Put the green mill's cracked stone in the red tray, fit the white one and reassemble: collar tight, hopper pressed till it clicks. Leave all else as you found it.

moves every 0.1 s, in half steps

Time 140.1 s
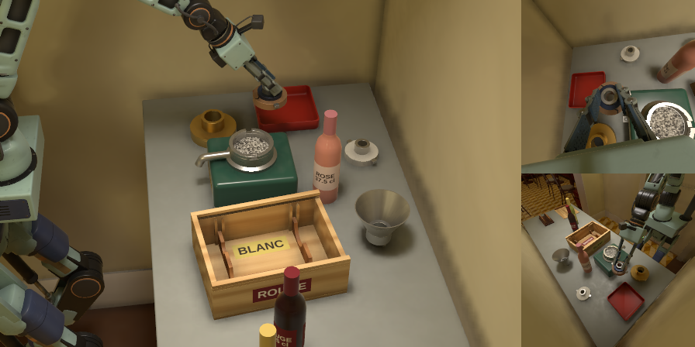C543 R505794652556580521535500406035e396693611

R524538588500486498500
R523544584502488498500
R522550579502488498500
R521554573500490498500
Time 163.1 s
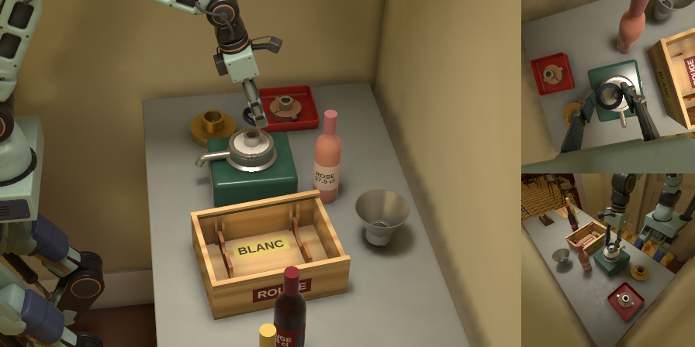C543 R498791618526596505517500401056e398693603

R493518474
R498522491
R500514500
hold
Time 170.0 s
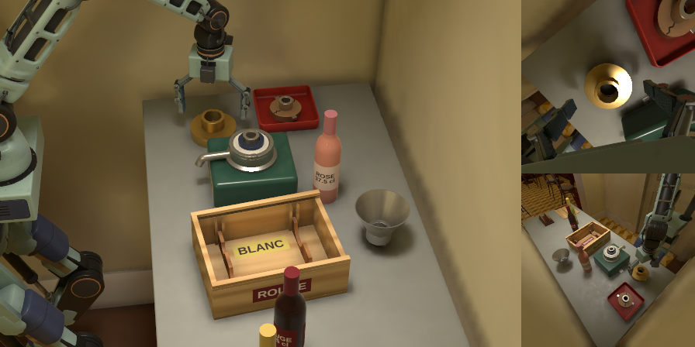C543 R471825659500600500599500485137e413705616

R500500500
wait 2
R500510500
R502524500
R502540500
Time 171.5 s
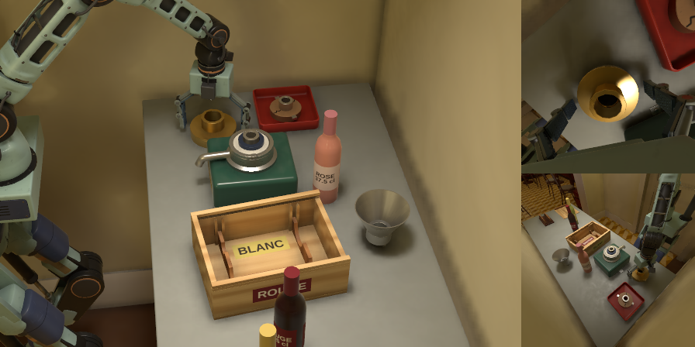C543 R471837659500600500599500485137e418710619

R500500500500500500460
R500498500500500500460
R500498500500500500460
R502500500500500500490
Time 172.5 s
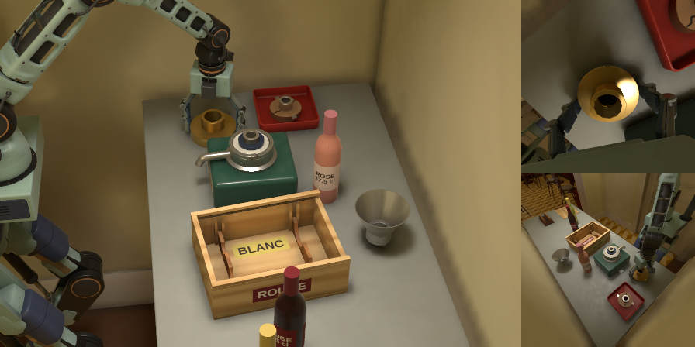C543 R471837659499600500599500485113e419710619

R500488500
R502472500500496500500
R502448500500482500500
R503426496500466500500
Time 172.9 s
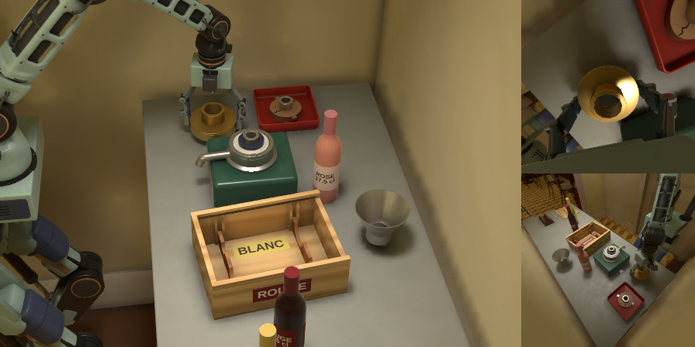C543 R471829659499600500600500494113e417707617

R504410489502444500500
R508402479502424500500
R512402466500410500500e471470458
R517408454500404500500
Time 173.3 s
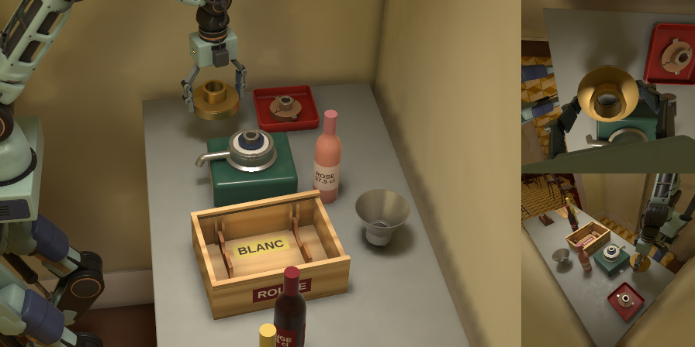C543 R473808653500600500585500552113e410701608

R523420439502400500500
R528436426502402500500
R532450414500404500500
R531462410500412500500
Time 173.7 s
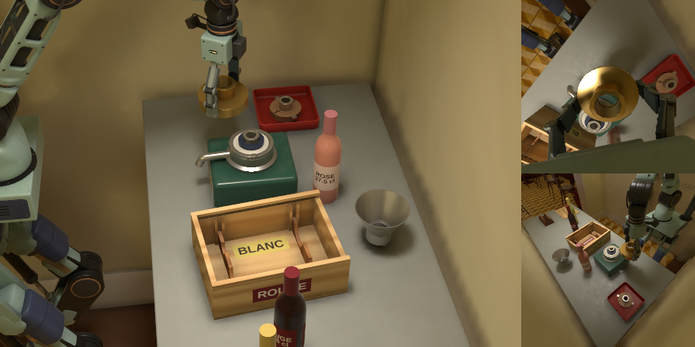C543 R479795636500600500529500596113e407697597

R533476410500422500500
R533488409500432500500
R528502424500452500500
R518512444500470500500
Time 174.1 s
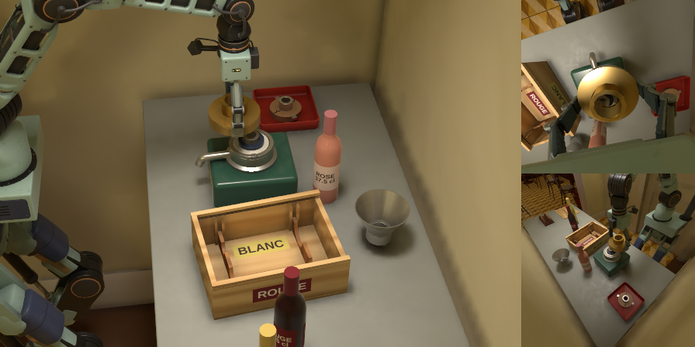C543 R486794618499600500484499599113e408698587

R510518469498482500500
R504518489498492500500
R500512500
R500502500500498498500
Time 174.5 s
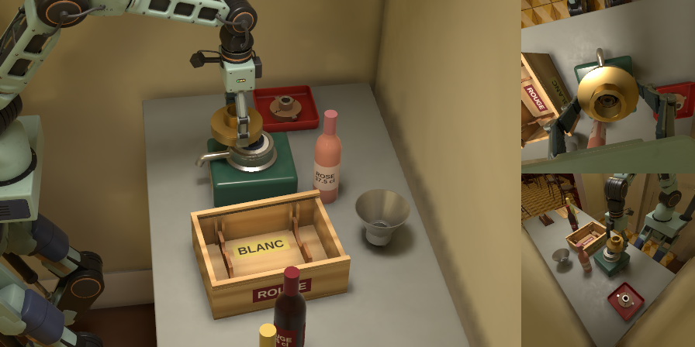C543 R487798615500600500478500598113e410700585

hold
hold
hold
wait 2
R510500500
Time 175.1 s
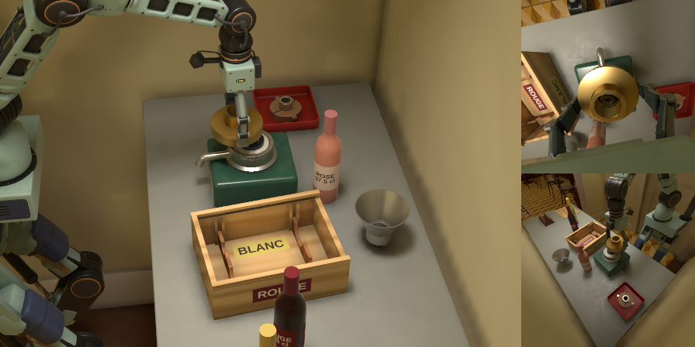C543 R487798615500600500478500597113e409699585

R522504500
R531510498500500498500
R533516496501500494500
R521524498502500490500
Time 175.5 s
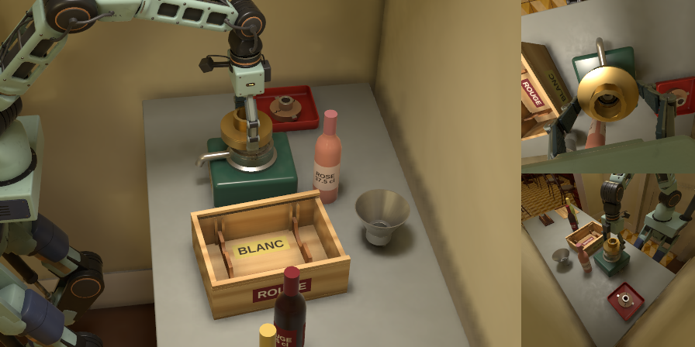C543 R493800615502600500478500597113e414703584

R506526501502500490500
R498518500
R498508500
R500506500
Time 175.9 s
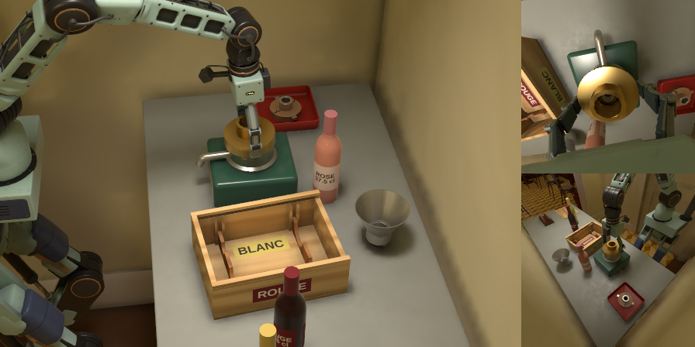C543 R494805615506600501478500597113e414703584

hold
R504500501
R508498499
R506498499500502502500
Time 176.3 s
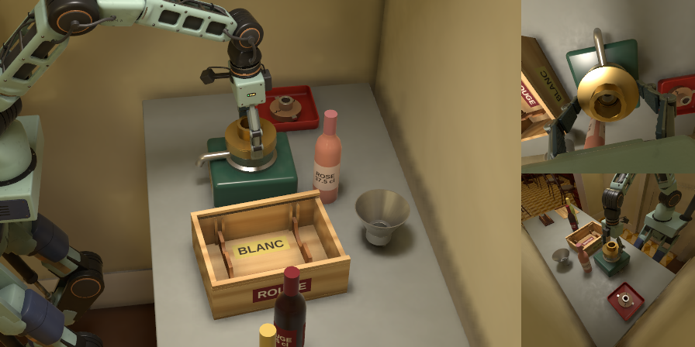C543 R495806615506600501478501597113e415704584

R502498500499500504500
R502500502499500504500
R502500502499500506500
R502500500499500504500
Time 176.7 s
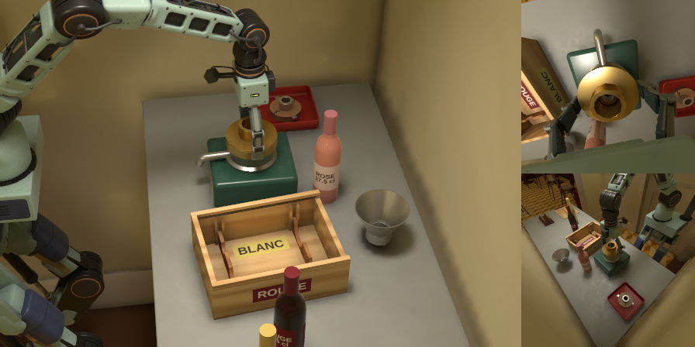C543 R495806615501600500478500598113e418706584

R500500500499500504500
R500502500
hold
R500504502
hold
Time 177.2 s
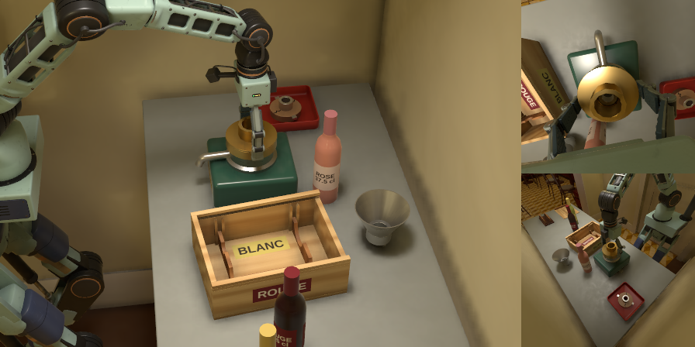C543 R495807615500600499478501598113e419706585

hold
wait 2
R500504500500548500500
R500504500500594500500
R500504502500610500500
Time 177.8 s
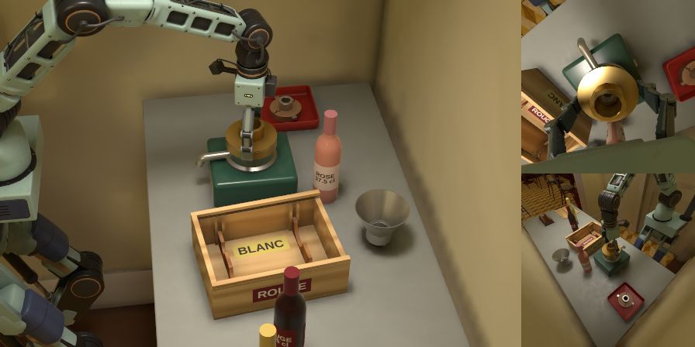C543 R495807615500600500523500597113e418706587

R500504502498612500500
R500504502498616500500
R500504502498612500500
R500504500498612502500
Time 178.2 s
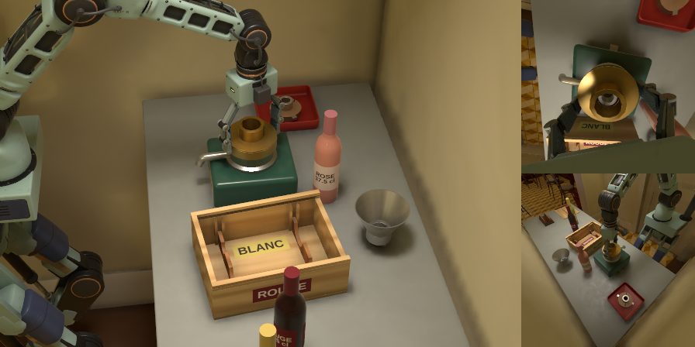C543 R495807615500600500589500546113e417704593

R500504500498614502500
R500504502498612502500
R500504502498612502500
R500504502498614502500
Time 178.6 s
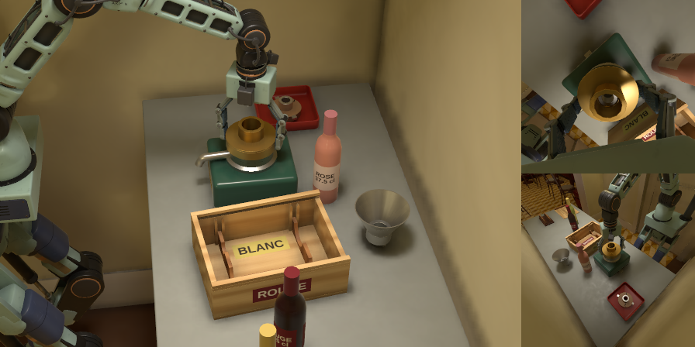C543 R495807615500600500593500463113e415703598

R500504500500614502500
R500504500500614502500
R500506500500612502500
R500506500498612500500
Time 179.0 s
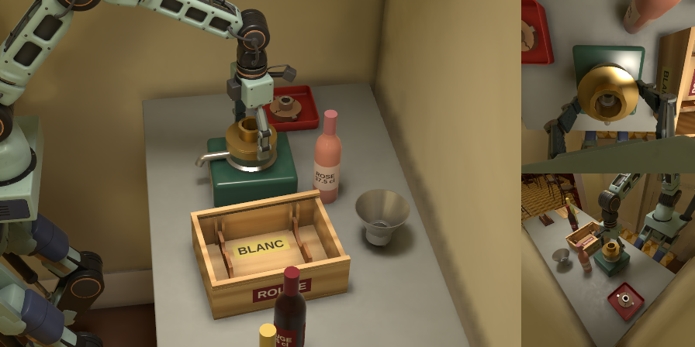C543 R495807615500600500532500405113e415703604

R500506500498612500500
R500506500498612500500
R500506500498612502500
R500506500498614502500
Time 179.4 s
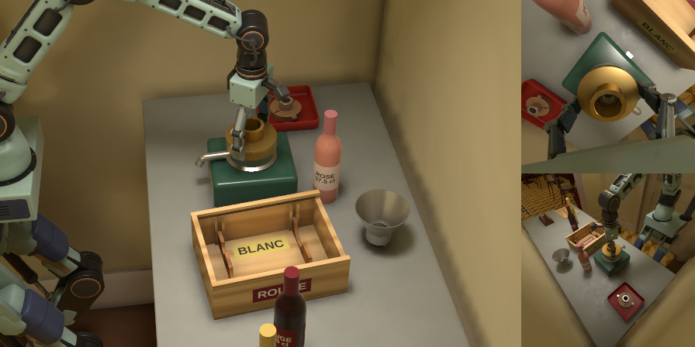C543 R495807615500600501449501414113e414703609

R500506500498612502500
R500506500496612501500
R500506500496612501500
R500506500498612502500
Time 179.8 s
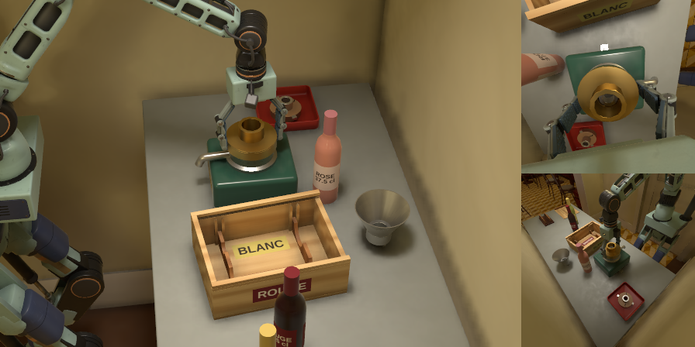C543 R495807615501600500402501482113e413704615

R500506500498614502500
R500506500498614502500
R500506500500614502500
R500506500500612502500
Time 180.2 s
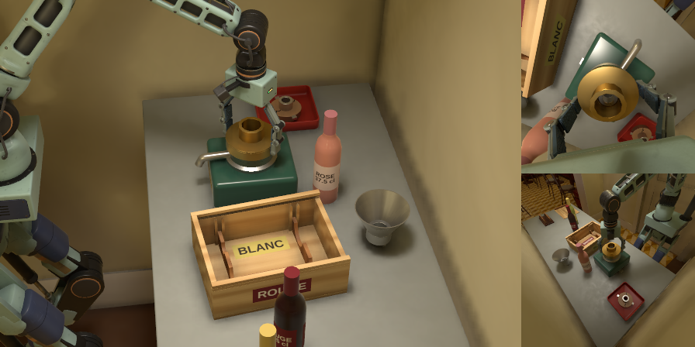C543 R495807615501600500423501564113e413706621

R500504500500612502500
R500504500500610502500e503520537
R500504500500602502500
R500504500500564502500
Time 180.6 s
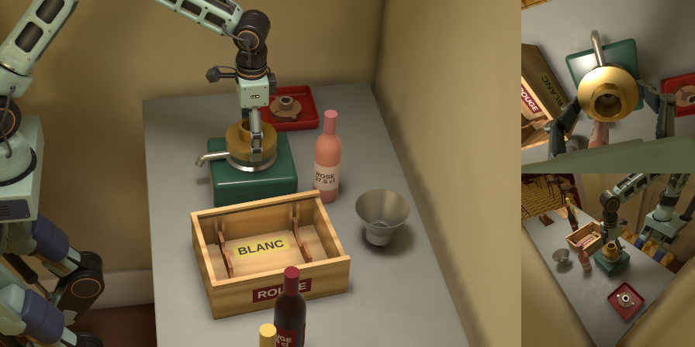C543 R495807615500600500489500599113e413709629

R500504500500524502500
hold
hold
R500498500500500500500
hold
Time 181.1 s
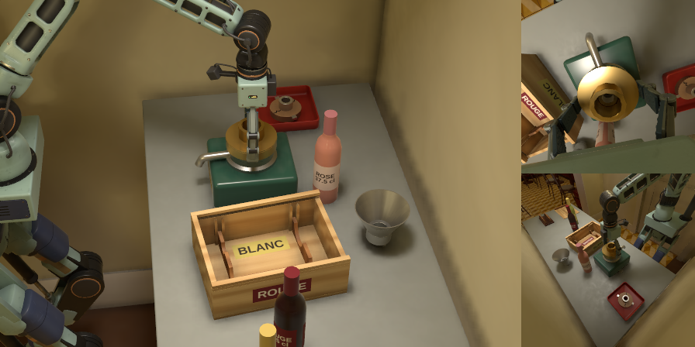C543 R495807615500600500495500600113e413709629

hold
hold
R500500500500500500514
hold
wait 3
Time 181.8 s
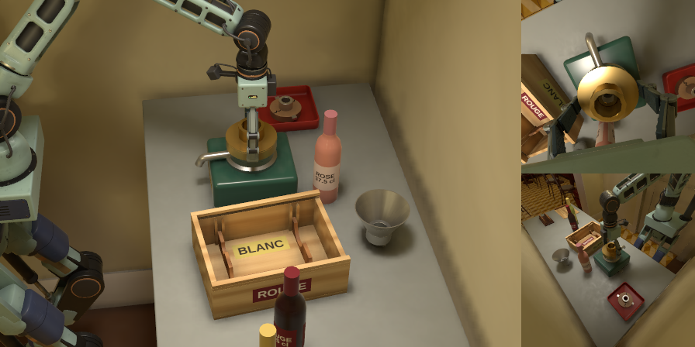C543 R495807615500600500495500600118e413710629

hold
hold
hold
R500502500500496500500
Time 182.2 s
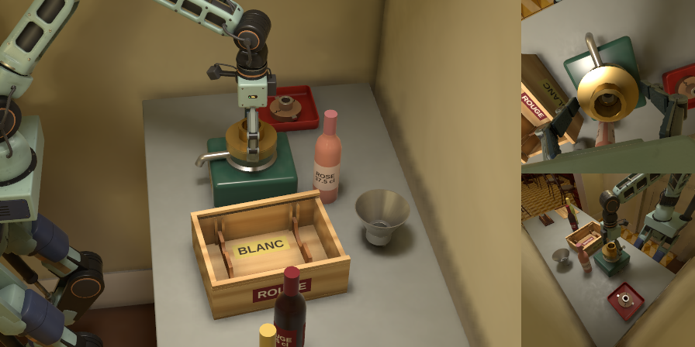C543 R495807615500600500494500600127e413710629

R500504500500460500500
R498506500500414500500
R498504500502392500500
R500500500502388500500
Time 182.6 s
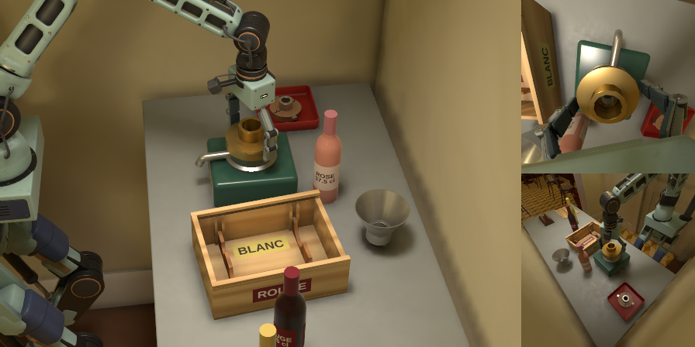C543 R495808615500600500436500577127e413708625

R500500500500388500500
R500500500500388500500
R500500500502390502500
R500500500502388502500
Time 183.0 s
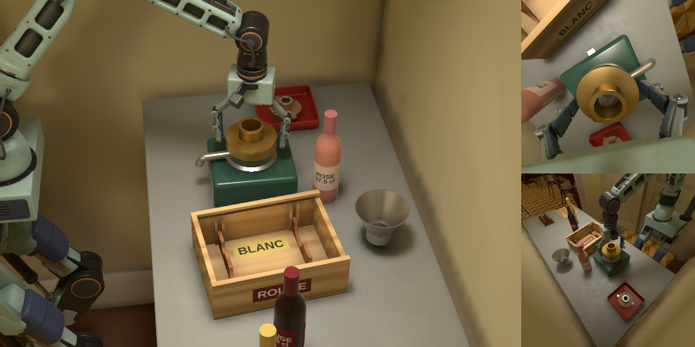C543 R495808615499600499400499501127e414706619

R500500500502388500500
R500500500502388500500
R500500500502390500500
R500500500502388500500
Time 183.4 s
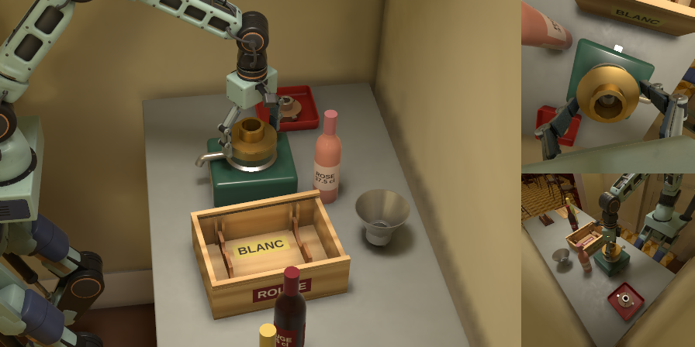C543 R495808615500600500434500425127e414704612

R500500500500390500500
R500500500500390500500
R500500500502388500500
R500500498502386500500
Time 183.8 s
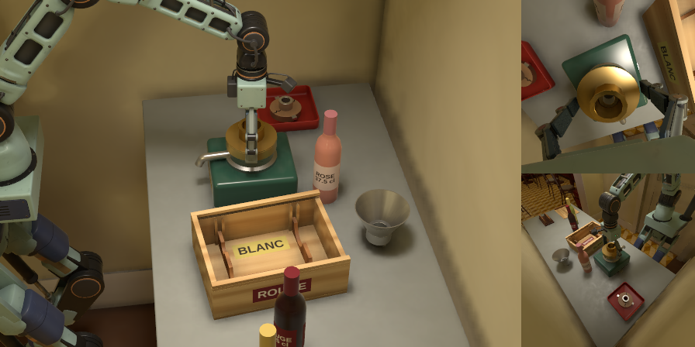C543 R495808615500600500513500401127e415703607

R500500500502386500500
R500500502502388502500
R500500500500388502500
R500500500500390500500
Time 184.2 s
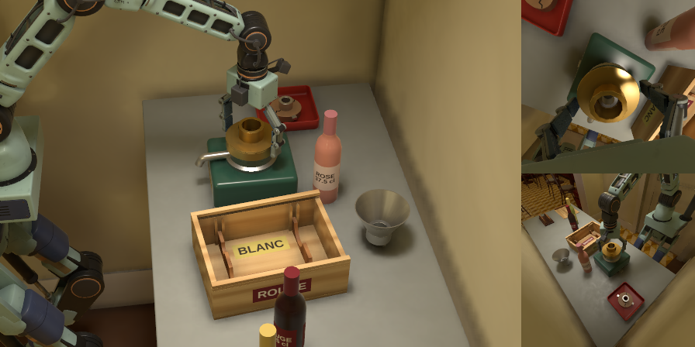C543 R495808615499600499584500445127e416704601

R500500500502388500500
R500500500502388500500
R500500500502388500500
R500500500502386500500
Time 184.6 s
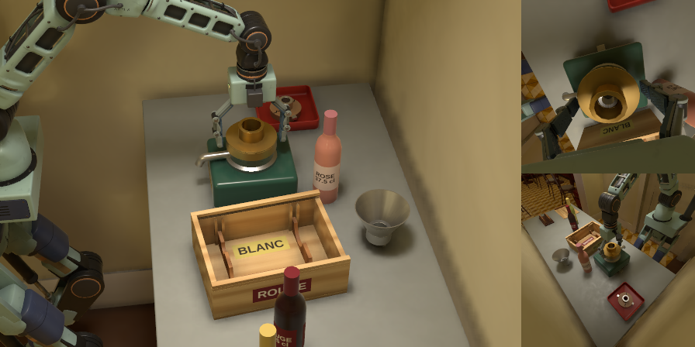C543 R495808615500600499596500528127e417704595

R500500500502386500500
R500500500502388500500
R500500500502388500500
R500500500500390500500
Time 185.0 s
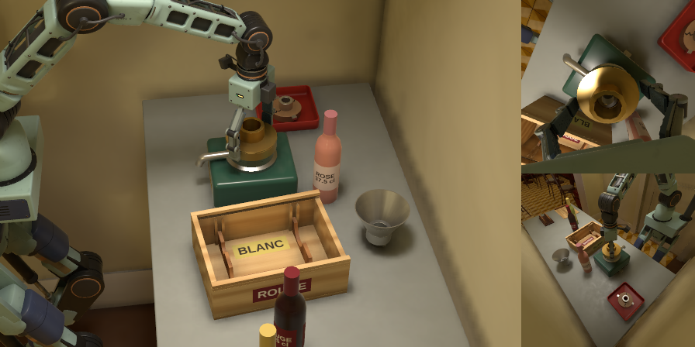C543 R495808615499600500542501591127e418706589

R500500500500390500500
R500500500502390500500e504506478
R500500500502426500500
R500500500500472500500
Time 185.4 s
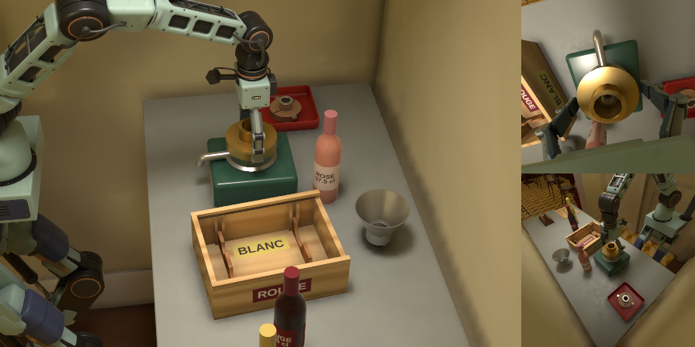C543 R495808615500600500478500598127e419707585

R500500500500496500500
hold
R500500500500502500460
R500500500500502500460
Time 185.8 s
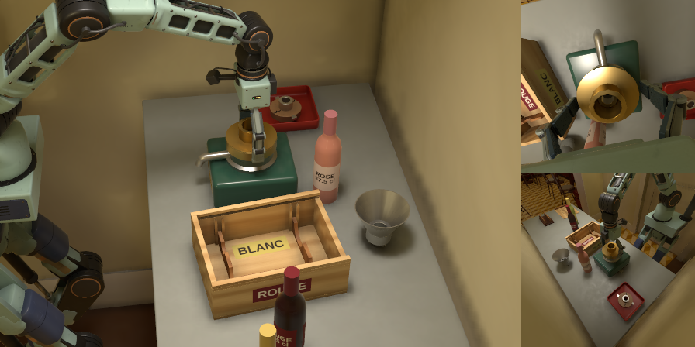C543 R495808615500600499478500598123e419707585

R500500500500500500460
R500500500500500500460
R500500502500500500490
R500500502500500500490
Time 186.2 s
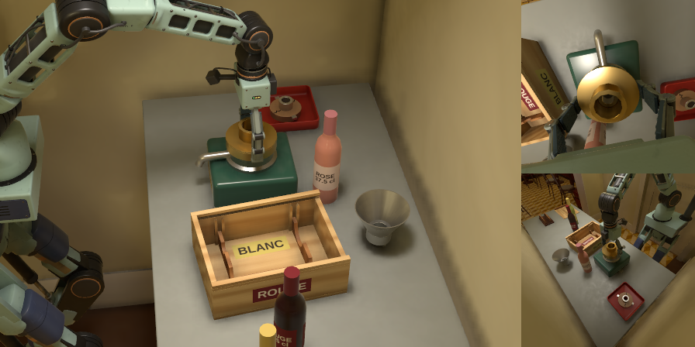C543 R495808615500600499478501598112e419707585

R500500502500502500490
R500500502500538500500
R500502502500584500500
R500502500500608500500
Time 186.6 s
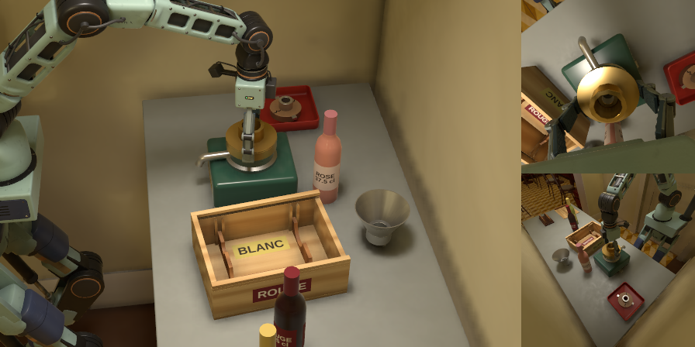C543 R495808615500600500520500598112e418706587

R500502500498612500500
R500502500498612500500
R500502500498610500500
R500502500498614502500
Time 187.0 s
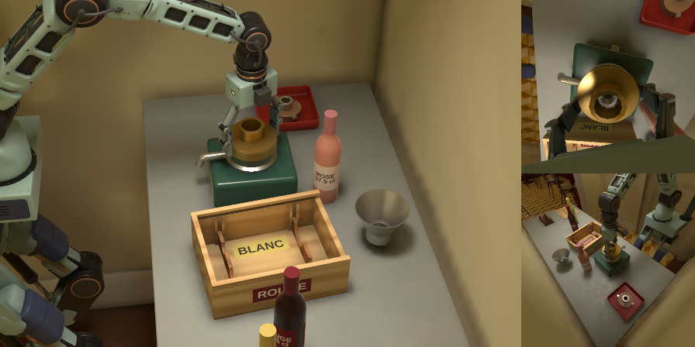C543 R495808615500600500587500549112e417704593

R500502500498612502500
R500502500498610502500
R500502500498612502500
R500502500498612502500
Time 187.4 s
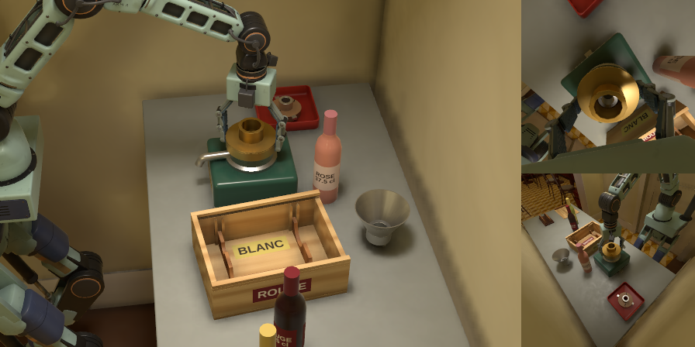C543 R495808615500600500594500466112e416703599

R500502500498610502500
R498502500498612502500
R498502500498610500500
R498502500498610500500
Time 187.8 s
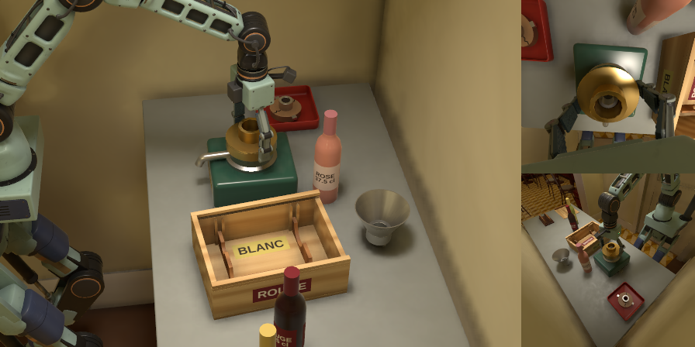C543 R495808615500600500536500407112e415704604

R498502500498612500500
R498502500498612500500
R498502500498612500500
R498502500496612501500
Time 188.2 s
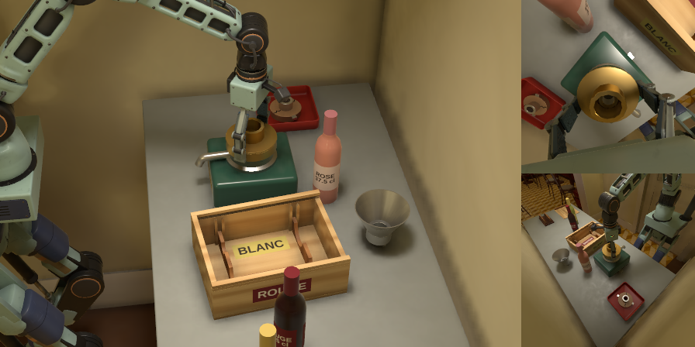C543 R495808615500600501452501412112e414704609

R498502500496610501500
R498502500498612502500
R500502500498610502500
R500502500497612504500
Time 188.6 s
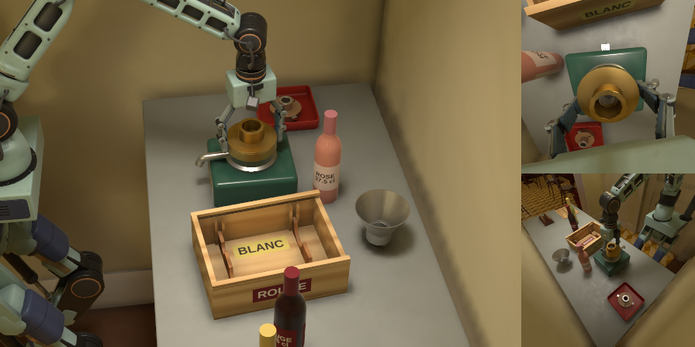C543 R495808615501600500402501478112e413704615

R500502500497610504500
R500502500497612504500
R500502500500612502500
R500502500500612502500
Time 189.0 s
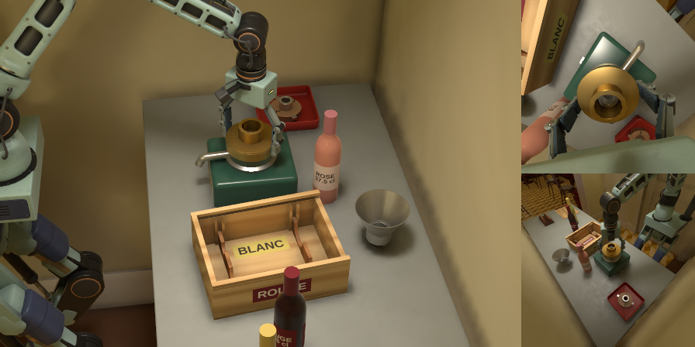C543 R495809615501600499420501560112e413706622

R500502500500612502500
R500502500500610500500
R500502500500610500500
R500502500500574500500
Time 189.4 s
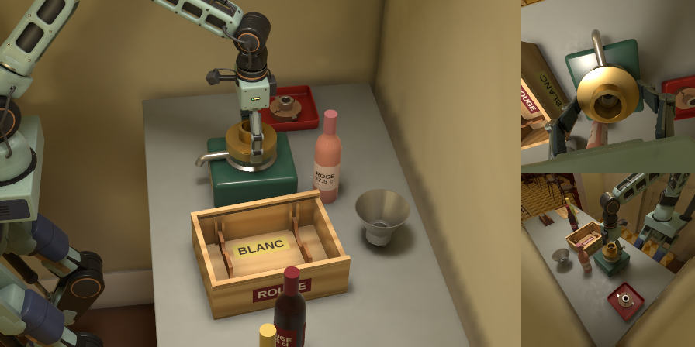C543 R495809615500600500488500599112e413709628

R500502500500528500500
hold
hold
R500502500500500500515
hold
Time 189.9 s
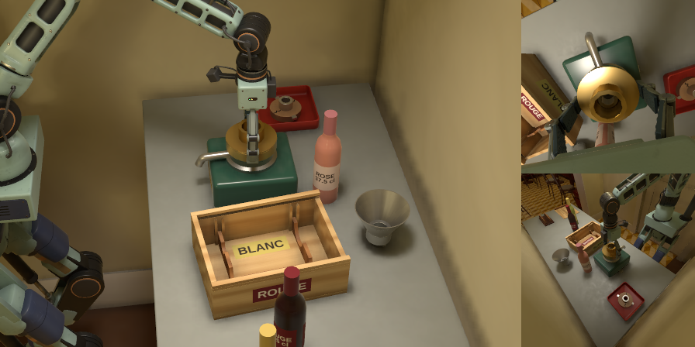C543 R495809615500600500494500600112e413710629

hold
hold
R500500500500480500500
R500500500500436500500
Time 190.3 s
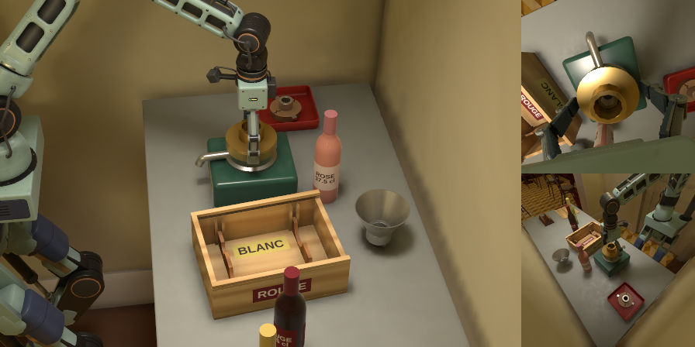C543 R495809615500600500488500599127e413709629

R500498498500400500500
R500498498502390500500
R500500500502386500500
R500500500502386500500
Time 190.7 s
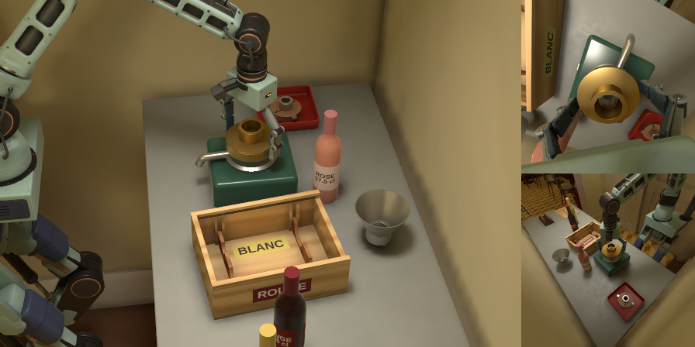C543 R495809615500600500420500560127e413707622

R500500502502386500500
R500500500502386500500
R500500500500388500500
R500500500500384500500
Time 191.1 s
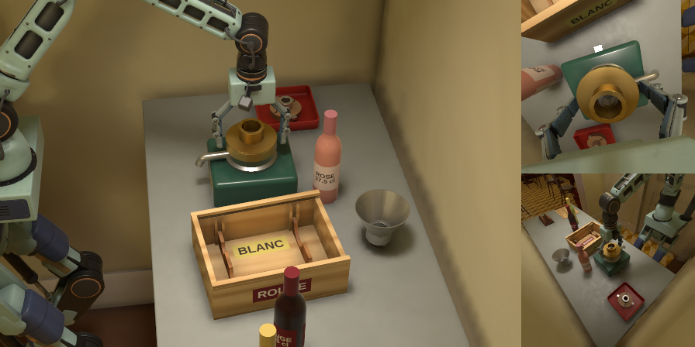C543 R495809615500600500403500477127e414705616

R500500500502386500500
R500500500502386502500
R500500500502386502500
R500500500502388500500
